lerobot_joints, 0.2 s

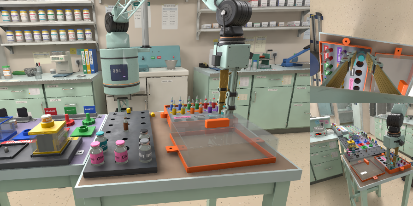R joints -28 66 68 0 46 -61, 896 463 62, 0 0 -100, 100 -1 0, 41. Torso joints 264. Base. Camera 1572 137 306, -96 8 -29, 9 100 -3
{"j1.pos": -28.2, "j2.pos": 66.2, "j3.pos": 67.5, "j4.pos": -0.2, "j5.pos": 46.5, "j6.pos": -61.1, "grip.pos": 23, "t1.pos": 263.8, "forward.pos": 0.0, "left.pos": 0.0, "turn_left.pos": 0.0}

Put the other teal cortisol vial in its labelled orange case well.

{"j1.pos": -28.2, "j2.pos": 65.5, "j3.pos": 67.8, "j4.pos": -0.2, "j5.pos": 46.9, "j6.pos": -61.0, "grip.pos": 23, "t1.pos": 263.8, "forward.pos": 0.0, "left.pos": -0.2, "turn_left.pos": 0.0}
